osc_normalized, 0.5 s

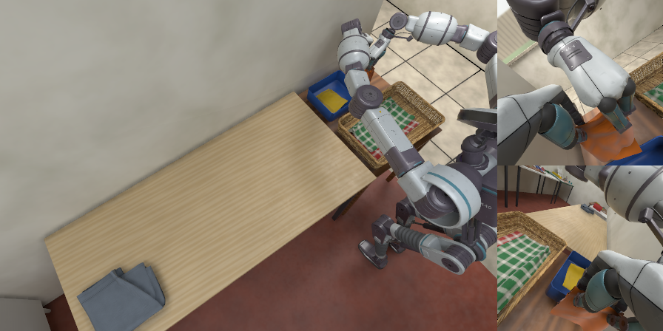R 799 -250 170, 0 0 -100, 0 100 0, 0, tips 21 47 154, 28 67 155, 9 66 156. L 892 -253 175, 0 0 -100, 1 100 0, 0, tips 22 -46 154, 28 -66 155, 3 -61 154. Base. Camera 144 966 1500, 37 -22 -90, -57 -82 -4

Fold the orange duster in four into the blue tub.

[-0.002, -0.150, -0.157, 0.000, 0.000, 0.000, 1.00, 0.000, 0.000, 0.000, 0.000, 0.000, 0.000, 0.000, 0.000, 0.000, -0.002, -0.154, -0.157, 0.000, 0.000, 0.000, 1.00, 0.000, 0.000, 0.000, 0.000, 0.000, 0.000, 0.000, 0.000, 0.000, 0.000, 0.000, 0.000]
